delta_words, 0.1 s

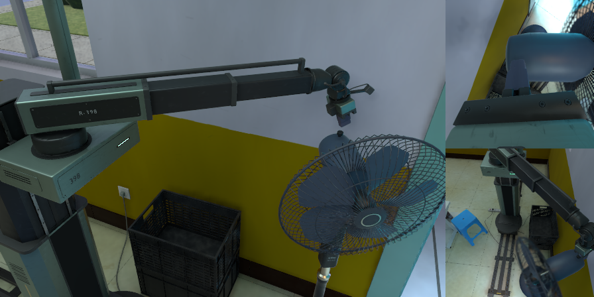R 433 577 1078, 36 93 10, 26 0 -96, 0. Base. Camera 1782, 0 54 84, 100 0 0

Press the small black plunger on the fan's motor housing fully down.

R up 20 open 1 B500500500
